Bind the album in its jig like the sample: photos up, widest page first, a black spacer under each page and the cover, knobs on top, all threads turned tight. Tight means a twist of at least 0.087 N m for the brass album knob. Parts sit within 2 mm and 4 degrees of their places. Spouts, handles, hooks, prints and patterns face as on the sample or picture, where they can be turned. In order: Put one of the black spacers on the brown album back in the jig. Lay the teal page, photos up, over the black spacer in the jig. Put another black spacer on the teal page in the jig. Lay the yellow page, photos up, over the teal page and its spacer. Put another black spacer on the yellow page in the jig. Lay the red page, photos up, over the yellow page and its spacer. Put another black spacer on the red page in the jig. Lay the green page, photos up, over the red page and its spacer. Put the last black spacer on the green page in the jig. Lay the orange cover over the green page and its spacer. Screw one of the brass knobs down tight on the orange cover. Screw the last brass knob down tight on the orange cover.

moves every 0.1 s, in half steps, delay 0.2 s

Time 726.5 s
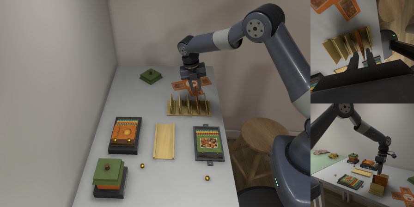C541 R537686485521598499598479494024e575585434

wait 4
R501500497
hold
R499498498
hold
hold
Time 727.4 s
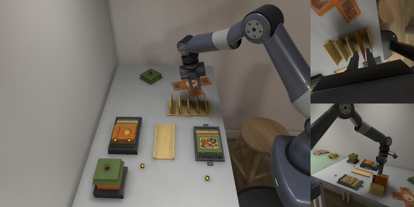C541 R537686485521598499598479494024e575585434

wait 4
R504508499500500500492
R506518498
R508526499500500500494
R508528499
R506522500
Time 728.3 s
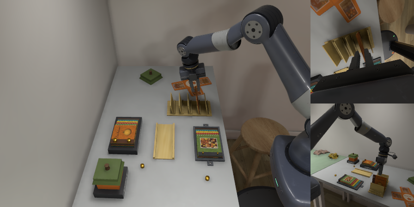C541 R537689485521598498598479494012e574586435

R504514499
R504506499
hold
hold
R501498497500498500495
